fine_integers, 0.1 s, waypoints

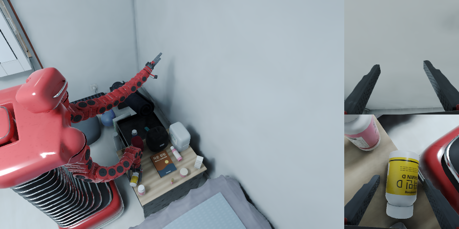R 395 -156 453, -27 -33 -90, -78 63 1, 80. L 920 413 1069, 88 33 35, 16 48 -86, 80. Camera 211 -844 2070, 37 53 -76, 86 -51 6
39478,-15593,45288,11756,-24613,2548,8000,91976,41332,106879,-8633,8996,-7087,8000

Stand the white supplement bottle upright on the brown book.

39395,-15679,44939,11735,-24725,2670,8000,92024,41341,106902,-8687,8964,-7085,8000
